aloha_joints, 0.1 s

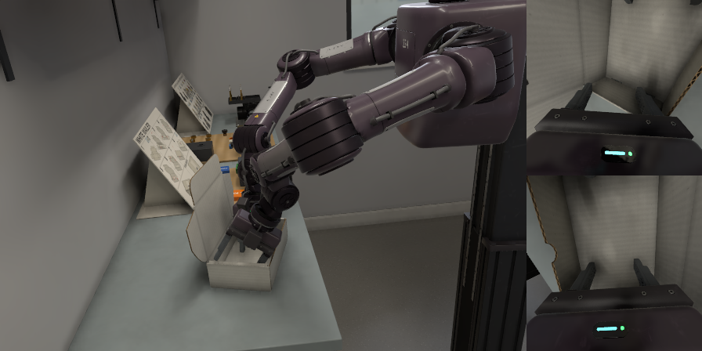R joints 79 17 -112 79 -53 -3 71, 482 -18 876, 3 18 -98, 99 -15 1, 70. L joints 79 32 -113 101 -49 -45 55, 518 114 918, 55 4 -84, -84 9 -54, 80. Torso joints 848. Base. Camera 357 945 1476, 9 -92 -38, -99 -6 -8
[1.384, 0.565, -1.973, 1.764, -0.852, -0.785, 0.962, 0.73, 1.373, 0.294, -1.953, 1.382, -0.930, -0.053, 1.240, 0.64, 0.848, 0.000, 0.000, 0.000]

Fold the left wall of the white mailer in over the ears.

[1.382, 0.554, -1.978, 1.724, -0.859, -0.744, 0.931, 0.73, 1.357, 0.287, -1.968, 1.372, -0.914, -0.076, 1.235, 0.64, 0.846, 0.000, 0.000, -0.001]
